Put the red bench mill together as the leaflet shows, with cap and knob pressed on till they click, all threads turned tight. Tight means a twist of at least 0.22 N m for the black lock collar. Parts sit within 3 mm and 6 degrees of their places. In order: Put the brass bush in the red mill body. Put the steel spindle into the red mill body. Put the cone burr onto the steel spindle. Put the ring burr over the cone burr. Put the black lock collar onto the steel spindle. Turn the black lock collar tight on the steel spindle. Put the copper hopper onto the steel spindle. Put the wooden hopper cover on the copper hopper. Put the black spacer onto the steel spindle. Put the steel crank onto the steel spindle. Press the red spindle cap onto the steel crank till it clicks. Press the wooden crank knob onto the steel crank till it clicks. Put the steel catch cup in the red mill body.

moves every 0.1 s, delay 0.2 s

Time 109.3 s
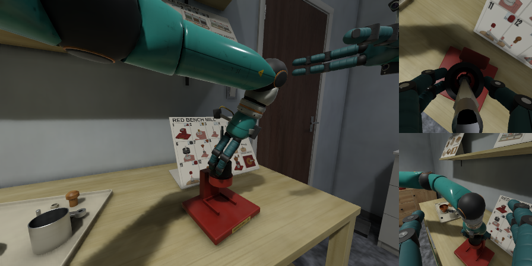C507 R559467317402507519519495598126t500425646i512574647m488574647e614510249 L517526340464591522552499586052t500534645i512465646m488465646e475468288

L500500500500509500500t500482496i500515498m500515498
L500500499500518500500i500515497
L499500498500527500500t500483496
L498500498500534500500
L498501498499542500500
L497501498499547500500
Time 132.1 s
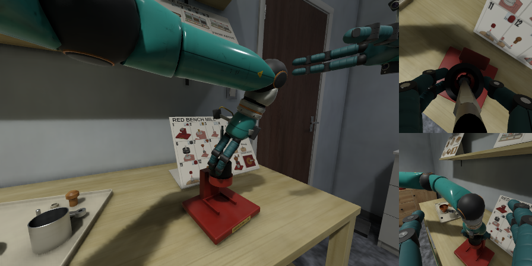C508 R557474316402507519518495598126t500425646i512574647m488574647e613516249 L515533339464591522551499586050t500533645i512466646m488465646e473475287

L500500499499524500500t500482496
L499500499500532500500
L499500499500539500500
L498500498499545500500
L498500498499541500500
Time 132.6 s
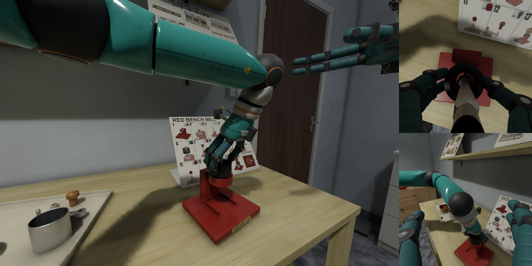C508 R557473316402507519518495598126t500425646i512574647m488574647e613516248 L516533339478590537586499551050t500533645i512466646m488465646e458473292

L498501499499529500500
L499501499499521500500
L499500499499518500500
L499500500500517500500
L499501500500517500500
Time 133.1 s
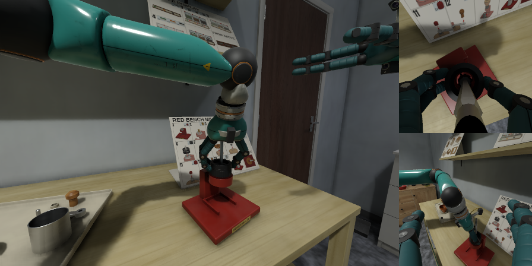C508 R557474316402507519518495598126t500425646i512574647m488574647e613516248 L515533339500591543600500501050t500533645i512467646m488465646e445472294

L498501500499518500500
L498501500499518500500
L498501500500518500500
L498501500500518500500
L498501500500518500500
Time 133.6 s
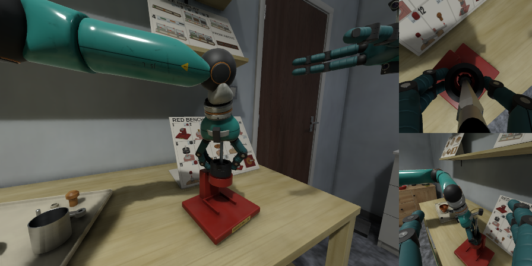C508 R557474316402507519518495598126t500425646i512574647m488574647e613516249 L515532339516590540593499464050t500533645i512467646m488465646e435472294

L499501500499518500500
L499501500499518500500
L498501500500518500500
L498501500500519500500
L499501501499518500500
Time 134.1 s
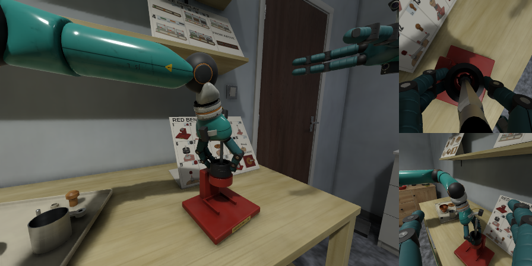C508 R557474316402507519518495598126t500425646i512574647m488574647e613516249 L515532339528590532576499435050t500533645i512467646m488465646e429474293

L499501501499518500500
L499501501500519500500
L499501501500519500500
L499501501500518500500
L499501501500515500500
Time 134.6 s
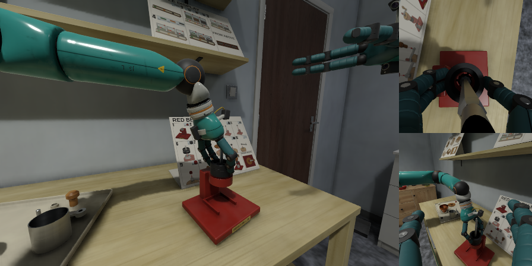C508 R557474316402507519518495598126t500425646i512574647m488574647e613516249 L515532339537590520549499413050t500533645i512467646m488465646e427476293

L499501501500511500500
L500500500500500500500
hold
hold
hold
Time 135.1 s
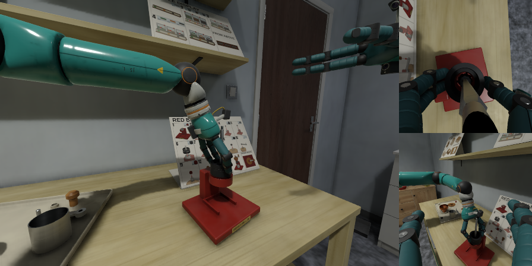C508 R557474316402507519518495598126t500425646i512574647m488574647e613516249 L515532339540590516539499408050t500533645i512467646m488466646e427477293

hold
L500500500500501500500
L500500500500503500500
L500500500500506500500
L500500500500507500500
L500500500500507500500
L500500500500508500500
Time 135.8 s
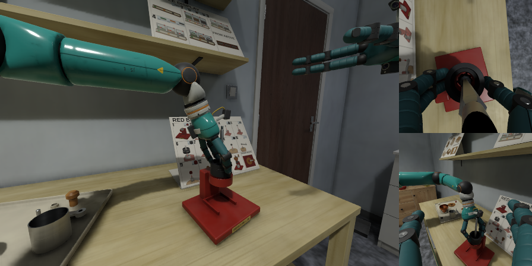C508 R557473316402507519518495598126t500425646i512574647m488574647e613516249 L515532339541590514533499406050t500534646i512467646m488466646e427478293

L500500500500507500500
L500500500500505500500
hold
hold
Lt500485497i500510499m500510499
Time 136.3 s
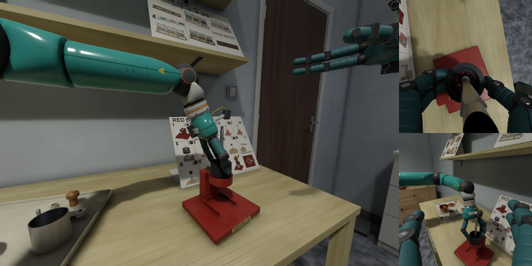C508 R557473316402507519518495598126t500425646i512574647m488574647e613516249 L515532339541590510526499403051t500534646i512467646m488466646e428478293

Lt500495499i500504500m500503500
Lt500501500i500499500m500499500
Lt500502500i500498500m500498500
Lt500503500i500497500m500497500
Lt500504500i500496500m500496500
Lt500509500i500493500m500492500
Lt500507500m500495500
Lt500504500
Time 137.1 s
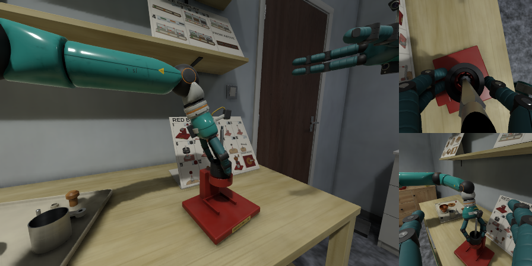C508 R557474316402507519518495598126t500425646i512574647m488574647e613516249 L515532339541590510524500403059t500538646i512463647m488462646e428479293

hold
L500499500
L496494499
L492487499
L490481498
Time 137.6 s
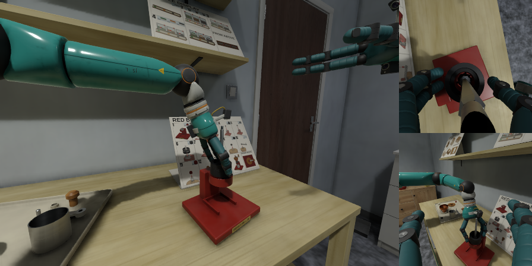C508 R558474316402507519518495598126t500425646i512574647m488574647e613516249 L514531338541590510524499403069t500544646i512458647m488458646e427478293

L489479497
L491482497
L493487499
L496493500
hold
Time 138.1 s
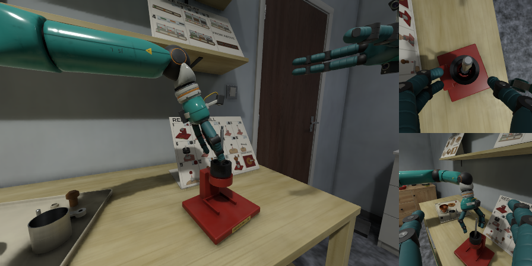C508 R557474316402507519518495598126t500425646i512574647m488574647e613516249 L509522337542590510524500403069t500544646i512458647m488458646e422473292

hold
hold
L494496500500494499500t500508500i500491500m500491500
L487493501501487499500t500517500i500483500m500483500
L477498502502480498500
L469506502503474498500
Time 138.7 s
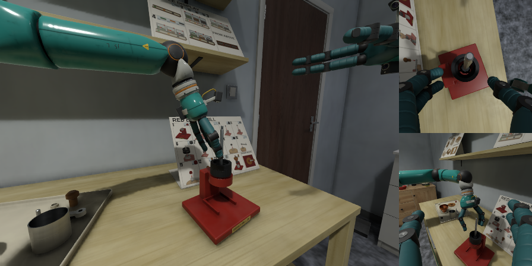C508 R558474316402507519518495598126t500425646i512574647m488574647e613516249 L507520337541590513531499405076t500547646i512454647m488454647e418471291

L462509501503470498500
L458509500504469497500
L454509498504468498500
L452509496503468499500
L449509494504468499500
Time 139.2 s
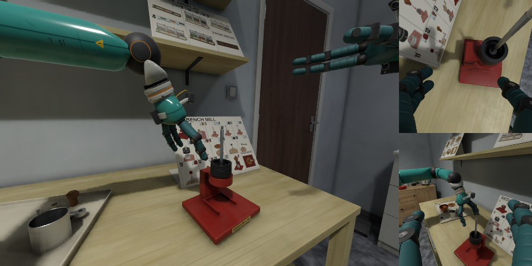C508 R558474316402507519518495598126t500425646i512574647m488574647e613516248 L487523338532587538574502433102t500560646i512441647m488441646e400470283

L446509491504469500500
L444508487504469500500e475496480
L444508485504470500500
L445508482503471501500
L446507479503472502500
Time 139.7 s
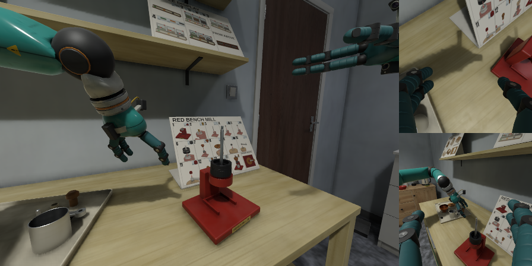C508 R557473316402507519518495598126t500425646i512574647m488574647e613516248 L457528334504583556599504486102t500560646i512441647m488441646e385469272

L448506476503473502500
L449507474503473502500
L450507472502474502500
L451506470502475503500e486494480
L452506467502475503500
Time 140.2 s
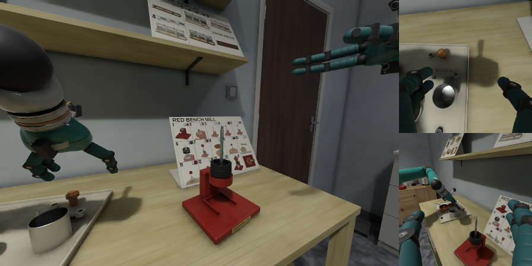C508 R557474316402507519518495598126t500425646i512574647m488574647e613516248 L427532320473579555592506538102t500560646i512441647m488441646e375469260

L454506466502476503500
L459507466501478503500
L465508468500480503500
L472513473500484502500
L480518481500488501500
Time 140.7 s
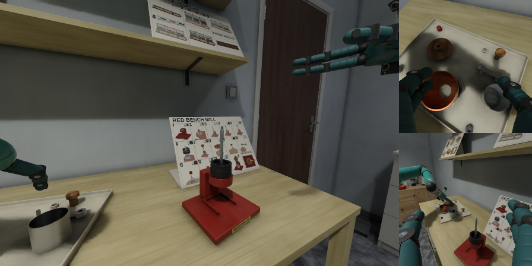C507 R559467317402507519519495598126t500425646i512574647m488574647e614510249 L403529303448575540567507573102t500560646i512441647m488441646e369460250

L489519489500493501500
L496518496
L500511500
hold
L500500500
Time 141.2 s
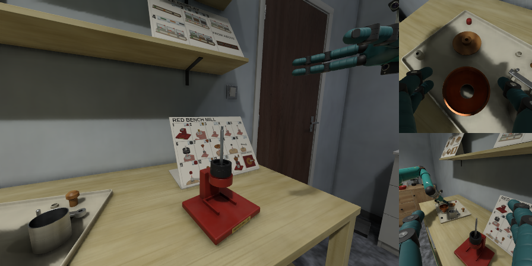C507 R559467317402507519519495598126t500425646i512574647m488574647e614510249 L396538296441574532555508583102t500560646i512441647m488441646e368463249

hold
hold
L501502499
L501503499
L501504499
L501505499
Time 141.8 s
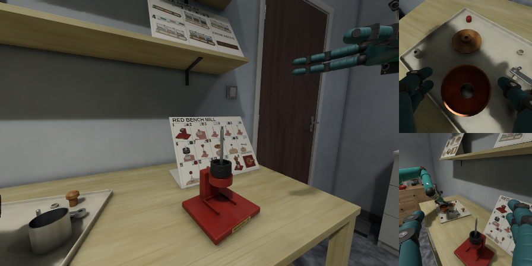C507 R559467317402507519519495598126t500425646i512574647m488574647e614510249 L396539296441574532555508583102t500560646i512441647m488441646e369464250

L501505499
L500505500
L500505500
L500505500
L500504500
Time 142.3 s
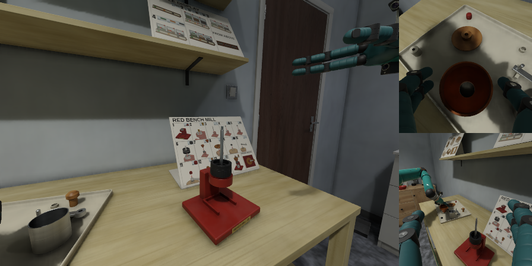C507 R559467317402507519519495598126t500425646i512574647m488574647e614510249 L396541295441574532555508583102t500560646i512441647m488441646e369465251

L500504500
L500505500
L500505500
hold
hold
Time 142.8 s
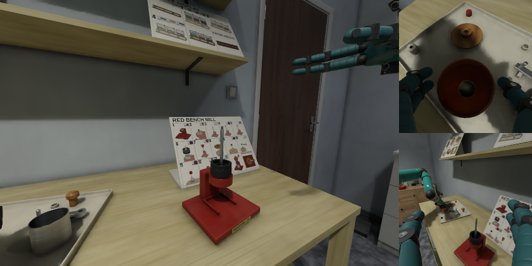C507 R559467317402507519519495598126t500425646i512574647m488574647e614510249 L396544295441574532555508583102t500560646i512441647m488441646e369467251

hold
Lt500491500i500508500m500509500
Lt500487500i500512500m500513500
Li500512500m500513500
Li500505500m500506500
Lt500507500i500505500m500500501
Lt500503500i500501500m500504500
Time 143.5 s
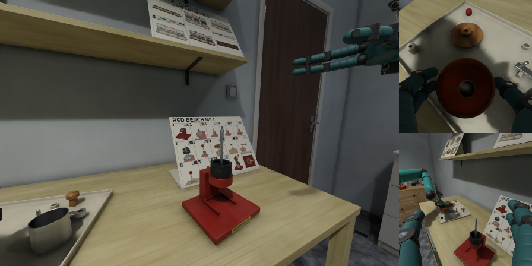C507 R559467317402507519519495598126t500425646i512574647m488574647e614510249 L396544295441574532555508583084t500552646i512452647m488449646e369467251

Lt500498500i500504500m500506500
Lt500492500i500505500m500509500
hold
Lt500489500i500508500m500512500
hold
